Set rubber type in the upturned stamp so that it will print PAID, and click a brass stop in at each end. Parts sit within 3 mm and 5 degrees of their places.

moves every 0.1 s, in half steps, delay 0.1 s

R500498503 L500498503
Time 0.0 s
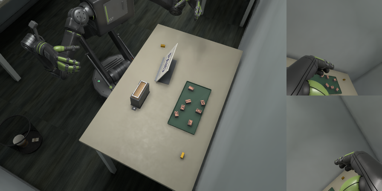C559 R428676409596524514518482403096t515488623i521606624m504606625r487607622l472604602e380745443 L554689492445515418416493555096t515512623i521394624m504394625r487393622l472396602e555751579

Lm500502500
Li498500500m500519499r500511501l500502501
Li496500500m500544485r500542494l502524507
Li495500500m502555462r502564467l506554496
Lm502542456r503552448l507561468
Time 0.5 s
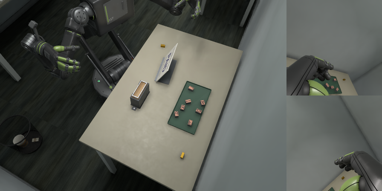C559 R427676409596524514518482403096t515488623i521606624m504606625r487607622l472604602e380745443 L554689492445515418416493555086t515512623i518395624m504427618r487422620l473410608e555750579

Li498500500m502518468r502524456l504538454
Ll502512463
Lm500501494r500500495l500500483
Lt500499500i500501500m500500496r500499495l501500494
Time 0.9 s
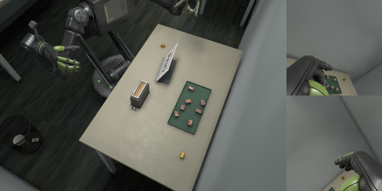C559 R427676409596524514518482403096t515488623i521606624m504606625r487607622l472604602e380745443 L554689492445515418416493555072t515512623i516395624m506456578r490460571l478461563e555750579

L503504497501500499500t500489501i500511501
L503514491503498497500t500486501i500512501
L505528483508496494500t500485501i500515501
L507542473515494490500t500487500i500514500
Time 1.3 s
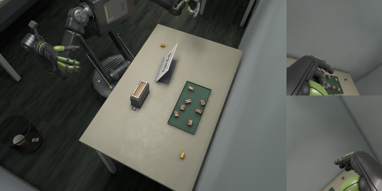C559 R427676409596524514518482403096t515488623i521606624m504606625r487607622l472604602e380745443 L554691491446517418416494554058t515503624i516404625m506456575r490460566l479461559e554751579

L508552466522492486500t500487500i500513500
L509554465527490484500t500497500i500501500
L509552465529488481500t501480498i501517498m500500498r500500498l500499499
L508552463531486483500t500497500i500504500m500500499r500501500l500499500
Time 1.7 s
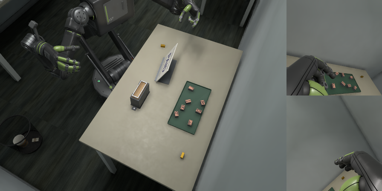C559 R428676409596524514518482403096t515488623i521606624m504606625r487607622l472604602e380745443 L557704483454538419412494547038t515489624i516417625m506456575r490460566l479461559e555749578

L509554462529488484500t499497500i499503500r500501500
L509558462525490486500t499504501m500500501r500500501l500500501
L508548469520492488500
L504530479513496493500
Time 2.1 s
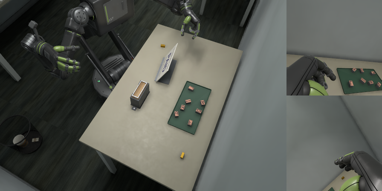C559 R428677409596524514518482403096t515488623i521606624m504606625r487607622l472604602e380745443 L559717475467558426408496538029t515484625i515423625m506456574r490460566l479460559e557746573

L503516491506498497500
hold
hold
hold
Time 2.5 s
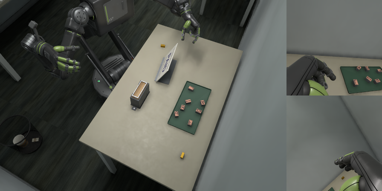C559 R428677409596524514518482403096t515488623i521606624m504606625r487607622l472604602e380745443 L560721473469562428407496537029t515484625i515423625m506456574r490460566l478460560e557746570

hold
hold
L500496503
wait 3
B501498501
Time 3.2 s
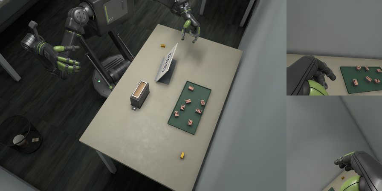C559 R427677409596524514518482403096t515488623i521606624m504606625r487607622l472604602e380745443 L560720473469562428407496537029t515484625i515423625m506456574r490460566l478460560e557746570

B503492504
R500498500 B506483509
B509474513
B511466516
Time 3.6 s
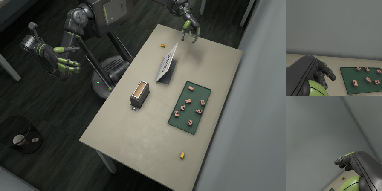C559 R428676405596524516520482404096t515488623i521606624m504606625r487607622l472604602e379745439 L559720471470562427406496535029t515484625i515423625m506456574r490460566l478460560e555746569

B514459520
B517453524
B519448526
B520444528
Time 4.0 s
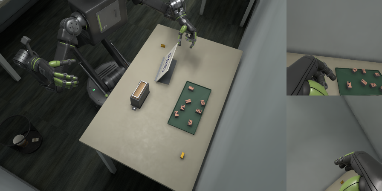C559 R427676389595524521525482405096t515488623i521606624m504606625r487607622l472604602e377745420 L555720463474562426405496530029t515484625i515423625m506456574r490460566l478460560e545746559

B521440530
B522437532
B523436532
B524436532
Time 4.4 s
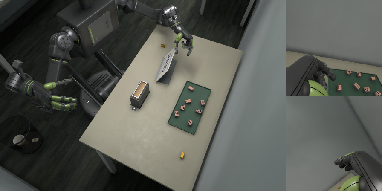C559 R429676364593524529534482408096t515488623i521606624m504606625r487607622l472604602e376745390 L549720449481562424402496521029t515484625i515423625m506456574r490460566l478460560e531746544

B523437532
B522439531
B521442529
B519446527
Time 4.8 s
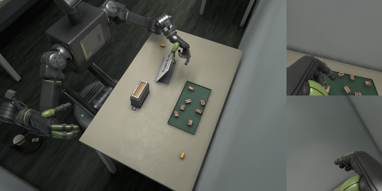C559 R434677334589524539544482412096t515488623i521606624m504606625r487607622l472604602e379745358 L544720431490562422401496510029t515484625i515423625m506456574r490460566l478460560e517746527

B517452524
B515458521
B513464518
L500498506 B510472514
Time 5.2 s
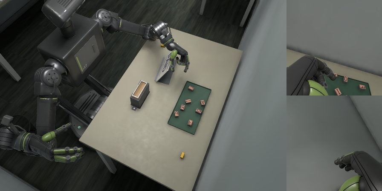C559 R439677315586524545550482415096t515488623i521606624m504606625r487607622l472604602e382745334 L542720420495562422400496503029t515484625i515423625m506456574r490460566l478460560e508746513

B507480510
B504488506
hold
hold
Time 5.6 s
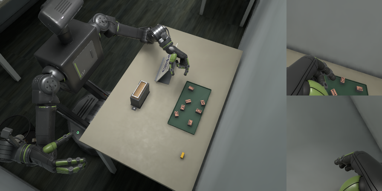C559 R442677308585524548552482417096t515488623i521606624m504606625r487607622l472604602e385745323 L542720416497562422400496500029t515484625i515423625m506456574r490460566l478460560e504746506

L504506499503498500500 B500500500
L508518489506498500500
L515532473513496498500
L519546466521494498500
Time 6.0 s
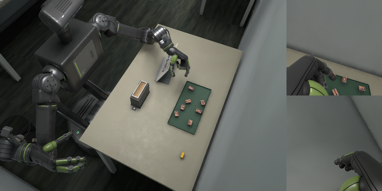C559 R442676309585524548552482417096t515488623i521606624m504606625r487607622l472604602e385745323 L543723414498565424400496499029t515484625i515423625m506456574r490460566l478460560e504746505

L522552466528490500500
L525556466531488500500
L525554466534488500500
L522554466535488501500
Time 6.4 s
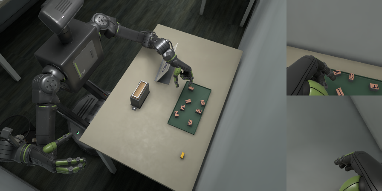C559 R442676308585524548552482417096t515488623i521606624m504606625r487607622l472604602e385745323 L549736407503579439400497491029t515484625i515423625m506456574r490460566l478460560e507744495

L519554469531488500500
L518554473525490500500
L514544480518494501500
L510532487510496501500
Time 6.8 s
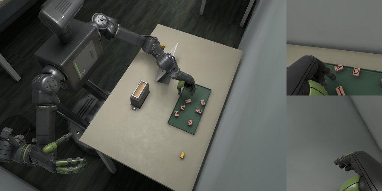C559 R442677308585524548552482417096t515488623i521606624m504606625r487607622l472604602e385745323 L554748400507591459401500483029t515484625i515423625m506456574r490460566l478460560e508742483

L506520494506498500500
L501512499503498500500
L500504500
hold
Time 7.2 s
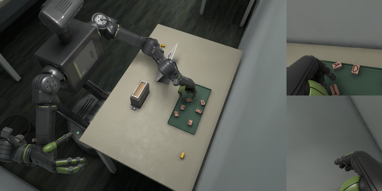C559 R442676308585524548552482417096t515488623i521606624m504606625r487607622l472604602e385745323 L555753399507593463402500481029t515484625i515423625m506456574r490460566l478460560e507742480

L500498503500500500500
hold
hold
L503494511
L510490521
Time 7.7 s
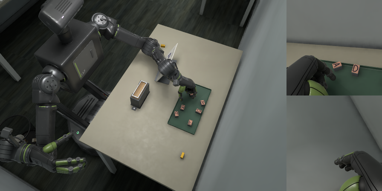C559 R442676308585524548552482417096t515488623i521606624m504606625r487607622l472604602e385745323 L555753399507593463402500481029t515484625i515423625m506456574r490460566l478460560e507742479

L519490538500498500500e507492530
L528494549
L526500548500498500500
L519504535
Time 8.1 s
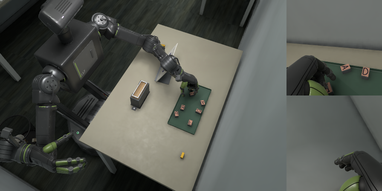C559 R442677308585524548552482417096t515488623i521606624m504606625r487607622l472604602e385745323 L559752406507593463402500480029t515484625i515423625m506456574r490460566l478460560e509741485

L510506521
L504506513
hold
hold
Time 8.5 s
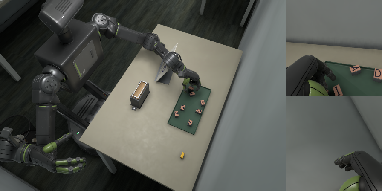C559 R442676308585524548552482417096t515488623i521606624m504606625r487607622l472604602e385745323 L562753411507593463402500480029t515484625i515423625m506456574r490460566l478460560e508742489

hold
Le506488506
Le514468517
Le520454525
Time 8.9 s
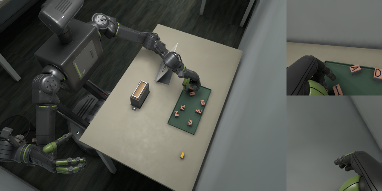C559 R442676308585524548552482417096t515488623i521606624m504606625r487607622l472604602e385745323 L562753411508593463402500480029t515484625i515423625m506456574r490460566l478460560e509741490

L499498501e520450522
Le519446521
Le516448518
Le513450515
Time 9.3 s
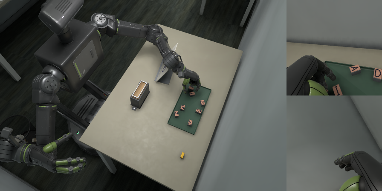C559 R442676308585524548552482417096t515488623i521606624m504606625r487607622l472604602e385745323 L562753411508593463402500479029t515484625i515423625m506456574r490460566l478460560e513730495

L499498501e511448511
Le510446510
Le507460504
hold
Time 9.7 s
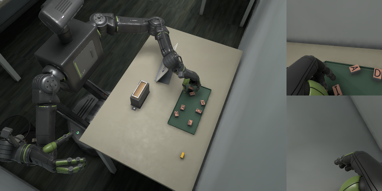C559 R442676308585524548552482417096t515488623i521606624m504606625r487607622l472604602e385745323 L562753411508593463402500479029t515484625i515423625m506456574r490460566l478460560e515719498

hold
L507504504
L513512507500498500500
L511522506500496500500
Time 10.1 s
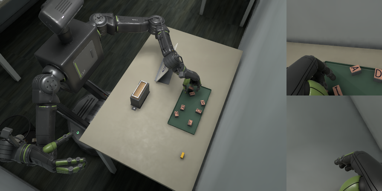C559 R442676308585524548552482417096t515488623i521606624m504606625r487607622l472604602e385745323 L563754412508593463402500479029t515484625i515423625m506456574r490460566l478460560e516717498

L506526503
L503526503
L500522503
L499514504
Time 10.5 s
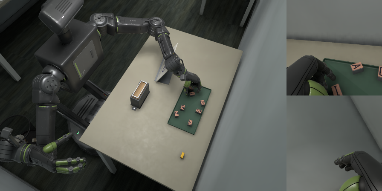C559 R442676308585524548552482417096t515488623i521606624m504606625r487607622l472604602e385745323 L565760412508593464403500477029t515484625i515423625m506456574r490460566l478460560e515720498

L497508503
hold
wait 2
L500498503t500493500i500505500
hold
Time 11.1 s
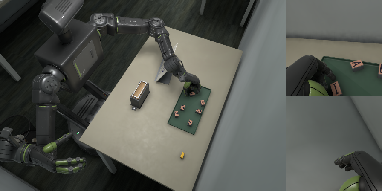C559 R442676308585524548552482417096t515488623i521606624m504606625r487607622l472604602e385745323 L564762412508593464403500477029t515484625i515423625m506456574r490460566l478460560e515721498

Lt500493500i500505500
Lt500494500i500505500
Lt500495500i500505500
Lt500495500i500505500
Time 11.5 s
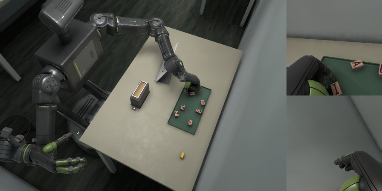C559 R442676308585524548552482417096t515488623i521606624m504606625r487607622l472604602e385745323 L564762412508593464403500477019t515476625i515428625m506456574r490460566l478460560e515721498

Lt500494500i500505500
Li500505500
Lt500496499i500504499r500500499
Lt501493498i501508498m500500498r500500498l501500498
Lt501488496i502512496m500500497r500500497
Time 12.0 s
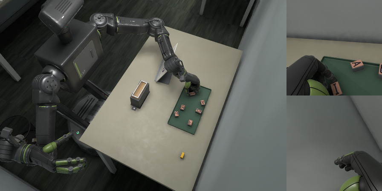C559 R442676308585524548552482417096t515488623i521606624m504606625r487607622l472604602e385745323 L564762412508593464403500477013t515472625i515432626m506456574r490460566l478461560e515721498

Lm500500497r500500497l501500497
L499492501t501487496i501512497m500500497r500500497
L499482501500502500500m500500497r500500497l500500498
L496466501500504500500m500500497r500500497l500500498
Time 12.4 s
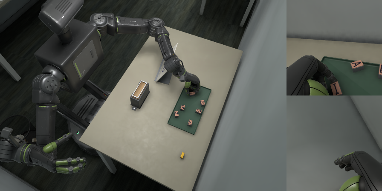C559 R442676308585524548552482417096t515488623i521606624m504606625r487607622l472604602e385745323 L564761412508593464403500477011t515471624i515433625m506456570r490460563l479460556e515721498

L490446502500508500500
L475430503500512500500t501488497m500500497r500500497l500499498e503468514
L453422502500516500500e502464521
L436426502500522500500i502513497m500500497r500499497l500499498e500466523
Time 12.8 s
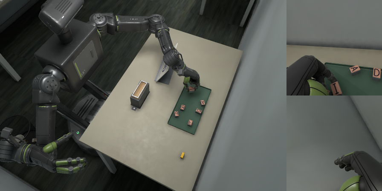C559 R442676308585524548552482417096t515488623i521606624m504606625r487607622l472604602e385745323 L560749412506593463401500484011t515470624i515432625m506456567r490460559l479460554e515716500

L424438501500524500500e499472524
L417450502500526500500m500500497l500499498
L414458503500530500500
L414464503499532501500m500499498r500499499
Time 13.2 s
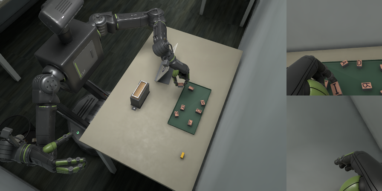C559 R442677308585524548552482417096t515488623i521606624m504606625r487607622l472604602e385745323 L543736412499593463400501503011t515471624i515433625m506456564r490459557l478459552e515710505

L412470501499530501500
L409474501500530500500
L407480501500530500500r499498499e499486510
L404484501500528503500
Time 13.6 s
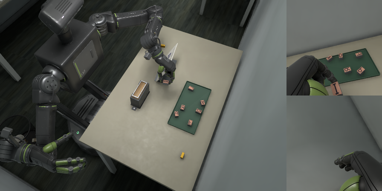C559 R442676308585524548552482417096t515488623i521606624m504606625r487607622l472604602e385745323 L523731411491593464403501526012t515471624i515433625m506455562r490459556l478458551e514708509

L401488501500524503500
L407494501500520500500
L419500500500516500500
L438504501499512501500
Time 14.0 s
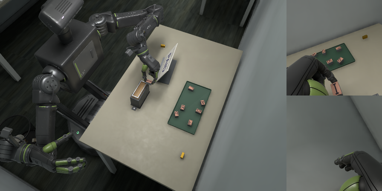C559 R441676308585524548552482417096t515488623i521606624m504606625r487607622l472604602e385745323 L502729411485593466409501542012t515471624i515433625m506455562r490457556l478458551e515706507

L456508502499510501500
L473510502
L487510502501504501500
L496506501
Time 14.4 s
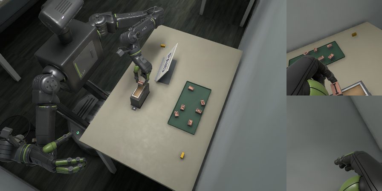C559 R441676308585524548552482417096t515488623i521606624m504606625r487607622l472604602e385745323 L494731411483593467412500547012t515471624i515433625m506455562r490457556l478458551e515707504

hold
hold
L499508504497498500500
L497516506497496500500
